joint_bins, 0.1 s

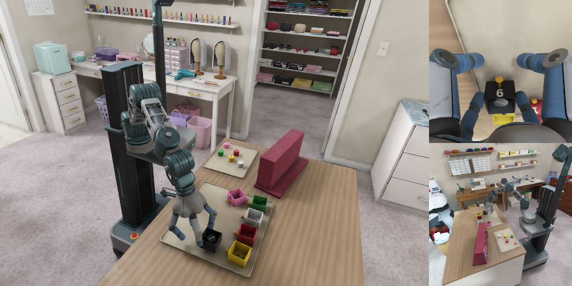R joints 97 -61 39 82 -11 48 -70, 478 -423 50, 23 -1 -97, 71 68 16, 76, tips 0 -46 158, 46 0 157, 0 49 158, -51 0 158. Torso joints 525. Base. Camera 765 -961 744, -35 79 -50, 90 43 5

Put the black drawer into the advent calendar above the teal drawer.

129 128 123 129 125 130 130 97 128 128 128 128 128 128 128 128 128 129 128 128 128 128 128 128
